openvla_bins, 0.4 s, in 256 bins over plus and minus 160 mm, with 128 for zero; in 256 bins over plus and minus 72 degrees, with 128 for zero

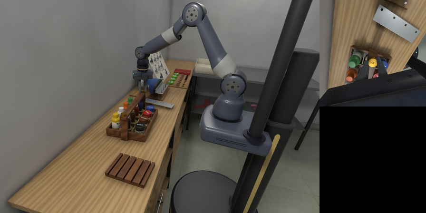R -105 -104 1094, -4 89 45, 93 -13 34, 24. Base. Camera 564, 5 -89 -45

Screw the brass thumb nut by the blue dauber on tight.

128 128 128 124 203 166 0 128 128 128
